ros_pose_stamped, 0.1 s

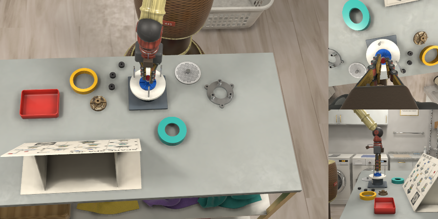R 579 -31 137, 0 0 -100, 9 -100 0, 14. Base. Camera 1419 79 1522, -46 -2 -89, -14 99 5
pose: {position: {x: 0.5786, y: -0.0315, z: 0.1367}, orientation: {x: 0.999, y: 0.045, z: 0.000, w: 0.000}}
gripper: {position: 0.0135}
base: {forward: 0.0000, left: 0.0000, turn_left: 0.000}

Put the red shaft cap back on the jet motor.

pose: {position: {x: 0.5781, y: -0.0315, z: 0.1302}, orientation: {x: 0.999, y: 0.045, z: 0.000, w: -0.001}}
gripper: {position: 0.0066}
